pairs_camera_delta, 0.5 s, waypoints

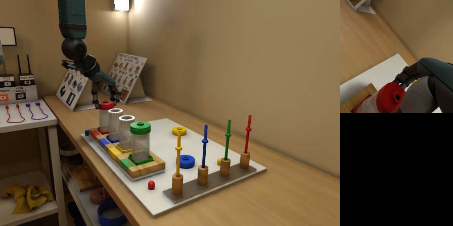R -241 -35 983, -3 95 31, 67 -21 71, 52, tips 13 12 124, 22 79 126, 4 80 125. Base. Camera 418, 2 -95 -30

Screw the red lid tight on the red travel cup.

position x=+1 y=+3 z=-2 rotation rx=+33.4 ry=+33.6 rz=+28.6 grip=-15 thumb thumb_x=+4 thumb_y=+19 thumb_z=-3 index index_x=-1 index_y=-11 index_z=-1 middle middle_x=+0 middle_y=-8 middle_z=-1 | base forward=+0 left=+0 turn_left=+0.0
